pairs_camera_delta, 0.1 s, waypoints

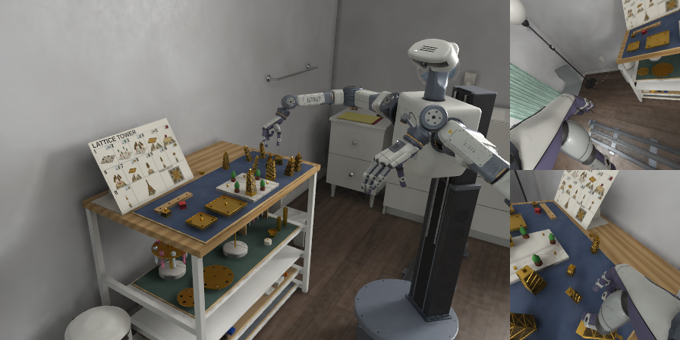R 83 -127 2030, 11 99 0, -99 11 7, 25, tips 15 19 124, 15 75 126, 7 44 74, -10 40 66, -21 39 59. L 370 42 1190, -1 92 40, 98 -6 18, 96, tips 15 12 123, 21 -106 124, 4 -106 125, -13 -107 122, -28 -104 102. Base. Camera 806, 1 -92 -40

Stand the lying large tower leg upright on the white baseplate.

R: position x=+18 y=-10 z=+54 rotation rx=-2.2 ry=-3.4 rz=+0.0 grip=-1 thumb thumb_x=+0 thumb_y=+0 thumb_z=+0 index index_x=+0 index_y=+0 index_z=+0 middle middle_x=+0 middle_y=+0 middle_z=+0 ring ring_x=+0 ring_y=+0 ring_z=+0 little little_x=+0 little_y=+0 little_z=+0 | L: position x=+0 y=+0 z=+0 rotation rx=-0.1 ry=+0.0 rz=+0.0 | base forward=+0 left=+0 turn_left=+0.0
